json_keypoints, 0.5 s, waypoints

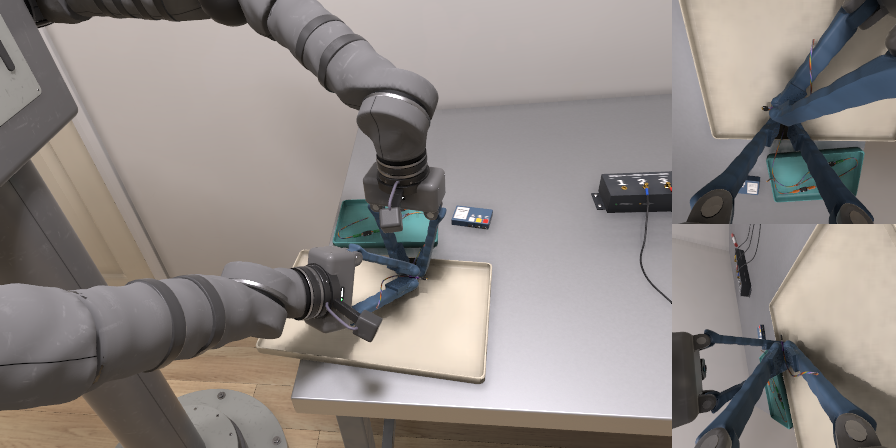R 629 -62 32, 65 60 -47, -16 -50 -85, 1. L 636 -27 22, 0 0 -100, -95 32 0, 13. Camera 663 -581 548, -18 77 -61, 98 10 -15
{"right": {"points": [551.4, -133.3, 88.4, 631.1, -56.5, 40.8, 627.7, -67.1, 22.7]}, "left": {"points": [635.9, -26.9, 142.5, 620.4, -21.9, 22.4, 651.7, -32.3, 22.5]}}

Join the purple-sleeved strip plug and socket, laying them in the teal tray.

{"right": {"points": [553.2, -132.0, 78.9, 633.1, -55.8, 30.8, 629.8, -65.8, 13.8]}, "left": {"points": [635.5, -28.4, 139.6, 620.1, -23.3, 19.5, 651.4, -33.8, 19.6]}}
